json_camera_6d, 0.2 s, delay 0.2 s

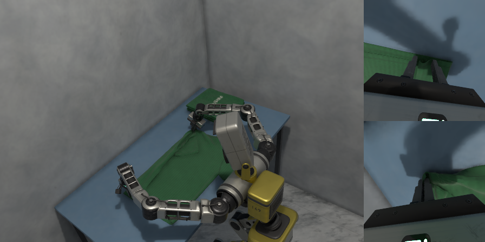R 76 52 2161, -18 59 79, 76 59 -27, 3. L -268 410 1777, 12 78 61, -76 -32 56, 36. Base. Camera 1404, -13 -78 -61
{"right": {"position": [0.076, 0.052, 2.161], "rotation": [0.626, -0.546, 0.557, 0.758, 0.593, -0.272], "gripper": 0.003}, "left": {"position": [-0.268, 0.410, 1.777], "rotation": [-0.634, 0.537, -0.557, -0.764, -0.321, 0.560], "gripper": 0.036}, "base": [0.000, 0.000, 0.000]}

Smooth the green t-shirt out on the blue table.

{"right": {"position": [0.076, 0.052, 2.161], "rotation": [0.626, -0.546, 0.557, 0.758, 0.592, -0.272], "gripper": 0.001}, "left": {"position": [-0.273, 0.378, 1.750], "rotation": [-0.633, 0.537, -0.558, -0.765, -0.319, 0.560], "gripper": 0.036}, "base": [0.000, 0.000, 0.000]}
